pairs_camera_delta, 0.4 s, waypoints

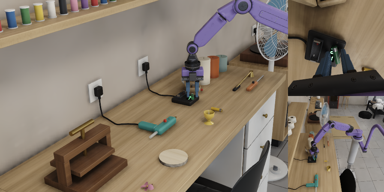R 220 -10 1780, 5 92 39, 100 -1 -8, 28. Camera 732, -4 -92 -39

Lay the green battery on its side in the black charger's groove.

position x=+0 y=-4 z=-1 rotation rx=+0.0 ry=+0.5 rz=+0.2 grip=-28
